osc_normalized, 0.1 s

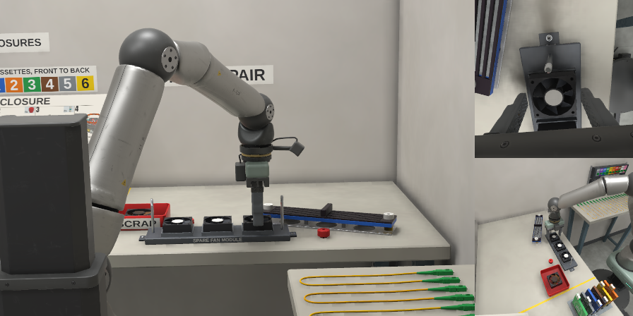R 464 -308 48, 0 0 -100, -100 0 0, 72. Camera -1164 -250 501, 98 -1 -20, -2 -100 -2

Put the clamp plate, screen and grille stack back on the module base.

[0.007, -0.017, 0.101, 0.000, 0.000, -0.014, -0.31]
